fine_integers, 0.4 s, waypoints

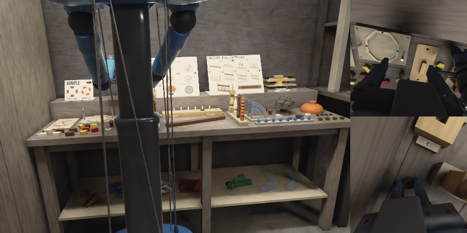R 622 -17 16, 18 -25 -95, -81 -58 0, 28. L 606 201 186, 0 0 -100, 0 -100 0, 94. Base. Camera -1051 -72 478, 96 -8 -27, -9 -100 -3
62249,-1703,1578,26417,-13525,4157,2812,60581,20135,18603,-31416,1,-3,9400,0,0,0

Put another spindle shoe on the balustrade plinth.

62161,-1725,3745,26425,-13508,4150,0,60574,20141,18536,-31413,2,3,9400,3,-5,2
